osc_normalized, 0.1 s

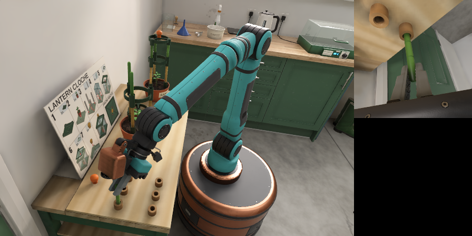R 469 607 104, 36 53 -77, -83 56 0, 11. Camera 282 994 675, 7 -81 -58, -98 -15 10

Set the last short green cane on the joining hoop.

[0.005, 0.000, 0.071, 0.000, 0.000, 0.000, 1.00]
